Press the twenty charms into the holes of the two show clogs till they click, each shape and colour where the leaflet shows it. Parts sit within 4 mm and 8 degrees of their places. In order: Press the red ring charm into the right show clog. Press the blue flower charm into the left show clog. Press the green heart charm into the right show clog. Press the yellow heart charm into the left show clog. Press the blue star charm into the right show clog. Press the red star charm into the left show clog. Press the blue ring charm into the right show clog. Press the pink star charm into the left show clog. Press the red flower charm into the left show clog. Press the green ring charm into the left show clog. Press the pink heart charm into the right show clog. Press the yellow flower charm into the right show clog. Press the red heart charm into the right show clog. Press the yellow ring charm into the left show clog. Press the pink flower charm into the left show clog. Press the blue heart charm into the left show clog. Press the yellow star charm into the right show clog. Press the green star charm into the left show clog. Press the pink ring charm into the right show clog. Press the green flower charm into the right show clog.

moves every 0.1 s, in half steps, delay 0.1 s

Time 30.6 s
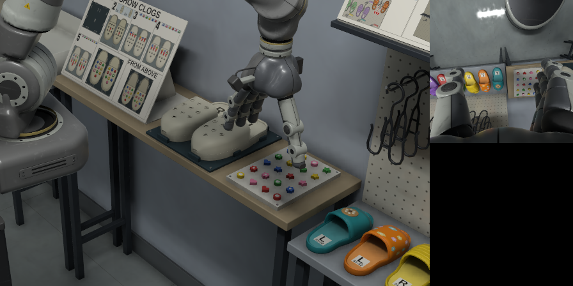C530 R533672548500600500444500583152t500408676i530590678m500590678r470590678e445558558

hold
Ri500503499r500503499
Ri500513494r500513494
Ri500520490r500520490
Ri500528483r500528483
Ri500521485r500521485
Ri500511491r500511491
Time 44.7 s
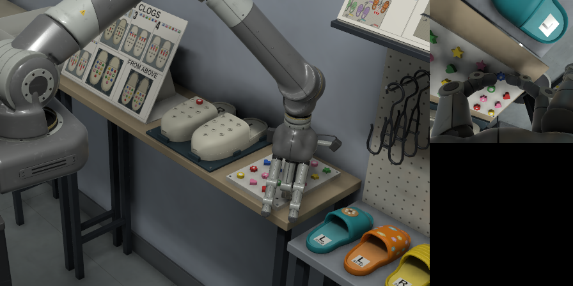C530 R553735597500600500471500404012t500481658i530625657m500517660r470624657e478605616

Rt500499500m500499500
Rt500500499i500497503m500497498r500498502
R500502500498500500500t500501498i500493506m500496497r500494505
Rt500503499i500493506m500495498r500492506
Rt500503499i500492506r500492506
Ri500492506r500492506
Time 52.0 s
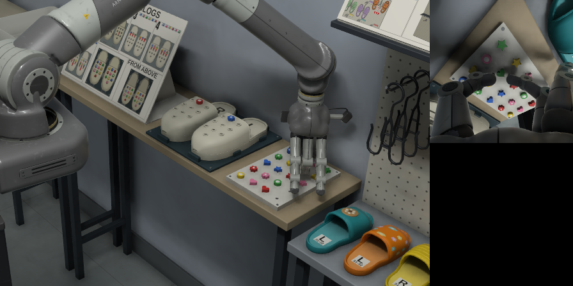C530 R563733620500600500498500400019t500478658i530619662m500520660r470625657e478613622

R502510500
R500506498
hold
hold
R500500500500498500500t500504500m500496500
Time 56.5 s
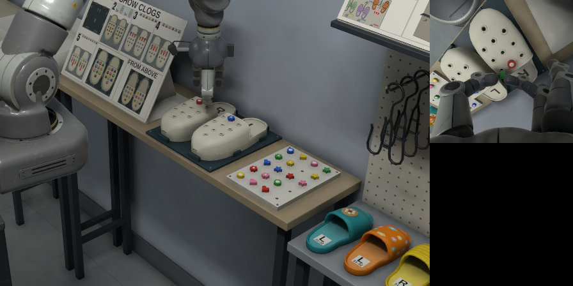C530 R504714670501600500501500600010t500481658i530600673m500515660r470600674e455580613

R500510500
R500520500500502500500
R500522500
R500518500
hold
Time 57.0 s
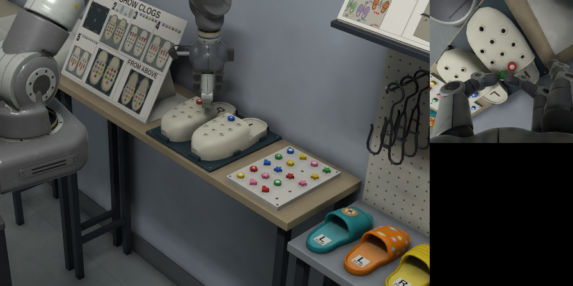C530 R503718670500600500501500600010t500481658i530600673m500515660r470600674e456583615

R500502498
hold
hold
R500506500t500504498i500501500m500494497r500501500
R500510500t500507497m500490495
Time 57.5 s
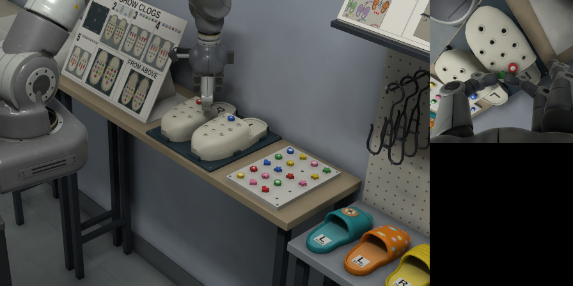C530 R503719670500600500501500600010t500481658i530600673m500515660r470600674e457583615

R500514500t500509496i500498501m500487493r500498501
R500518500i500496502r500497501
R500520500i500495502r500496501
R500520500i500496502m500487494r500496501
hold
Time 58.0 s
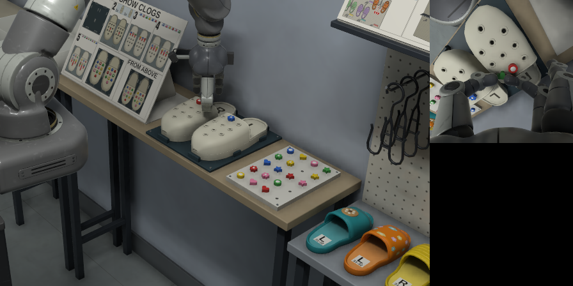C530 R504719670501600500501500600010t500481657i530597675m500515658r470596675e457583615

hold
R500514500t500504498m500493497
R500510500t500500501i500501499m500499500r500501500
R500504500t500498500m500501500
R500500498m500502500
R500492498
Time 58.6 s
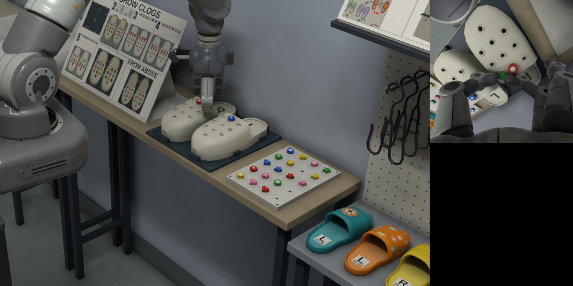C530 R504719670501600500501500600011t500481657i530596675m500515658r470596675e457583615

R504482496500498500500m500501500
R522478482502484498500t500498500i500511495m500503501r500511494
R549480465504466498500i500519489m500503501r500519489
R571484448506450498500t500498501i500519488m500503502r500520488
R585488438508440500500i500516489m500502501r500517489
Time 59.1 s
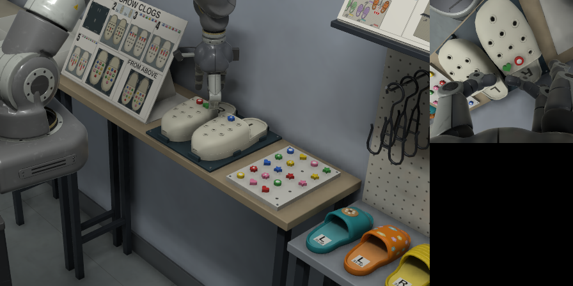C530 R511715665502600502483498598017t500478657i530610668m500519659r470609668e462580607

R595492434508436500500i500511492r500511492
R603498432510432498500i500506495m500501500
R603508434510430500500i500502498r500503497
R603514434508432498500i500502498
R601524440508436496500i500504496r500501499
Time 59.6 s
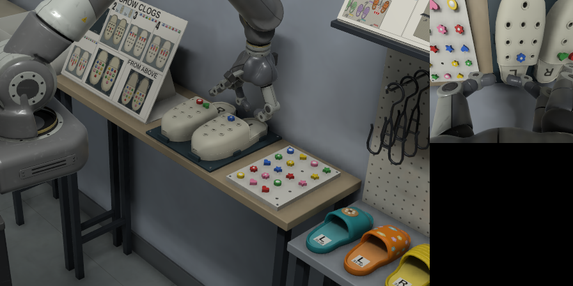C530 R538714647498599510427491568020t500477658i530621660m500520660r470623659e481587588

R597534448508440496500r500504496
R585548458508450494500
R573558470508460492500r500504496
R550556483506468490500i500504496r500504496
R532552493504476488500
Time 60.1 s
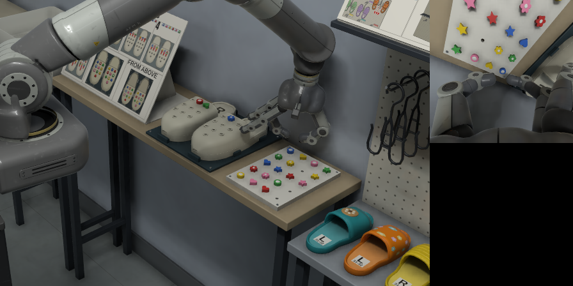C530 R562726635496599516403492524020t500477658i530622659m500520660r470622660e497605577

R516532500504486492500
hold
R500500500
hold
hold
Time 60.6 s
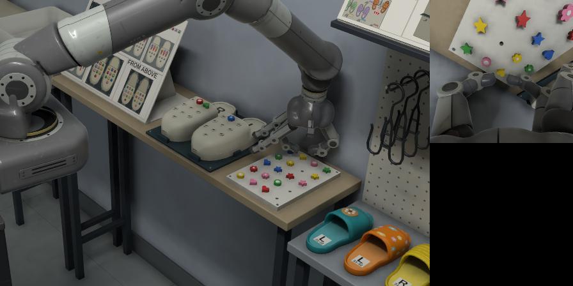C530 R565732635498598517401496515020t500477658i530622659m500520660r470622660e499608576

R498506498500500498500
R498512498
R500514498500500498500
R500512500
R500508500
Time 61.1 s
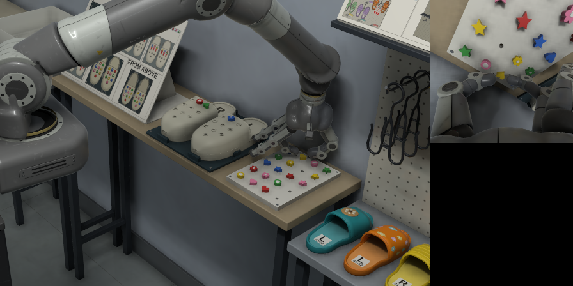C530 R565734634499598517401497515020t500477658i530622659m500520660r470622660e499609576

hold
hold
Rt500505500i500503497m500495500r500503497
hold
Rt500505500m500495500
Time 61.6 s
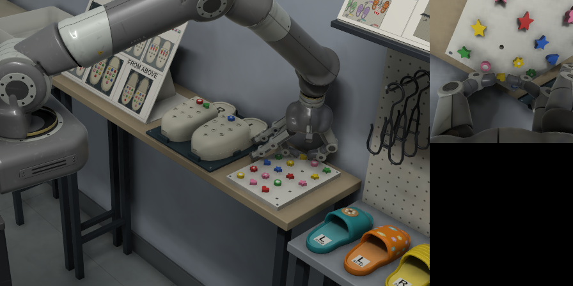C530 R565735634500598518401497515016t500479658i530622660m500518660r470622660e499609576

Rt500504500m500495500
Rt500499500m500499500
Rt500500498i500502498m500497498r500502498
Rt500501498i500498502m500495497r500498502
Rt500502498i500495504r500495504
Rt500503499i500494505r500494505
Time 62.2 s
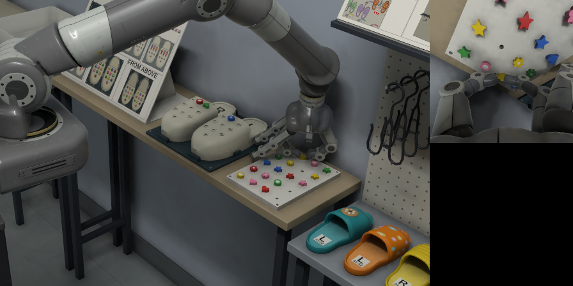C530 R565735634500598518401497515011t500481657i530619662m500515660r470619662e499609576

Ri500494504r500494504
Ri500495504r500495504
Rr500496503
Ri500494504r500495503
R500498500i500496503r500499501
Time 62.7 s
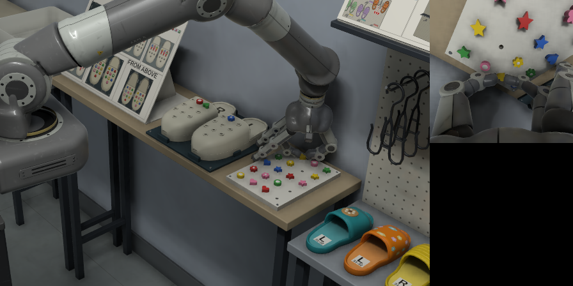C530 R565735634500598517401497515010t500481658i530615666m500515660r470612667e499609576

R500492500
R502482500r500498501
R500472500r500499500
R496464500500508500500
R488456498500532502500r500497502
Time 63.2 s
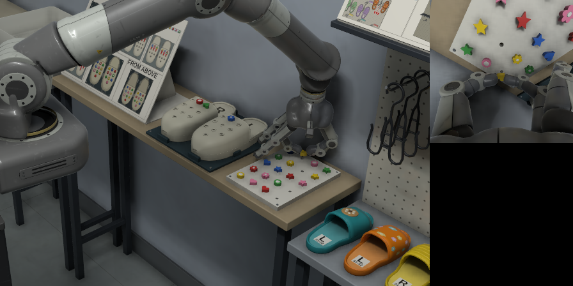C530 R565730634500598518401497516010t500481658i530611668m500515660r470608670e497605576

R478450496500556502500r500494503
R466446499500574504500e447428527
R456450503500584504500
R450458507500588502500r500497501
R444466507502588502500
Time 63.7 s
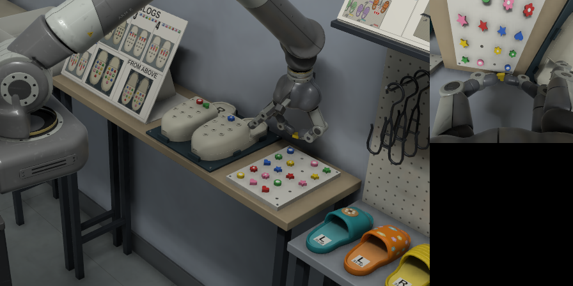C530 R556717634508598516431495572010t500481658i530611668m500515660r470602672e482586583

R442472511502586502500
R440480515500582502500
R438486519500580502500
R437490523500580500500
R441492527498580500500
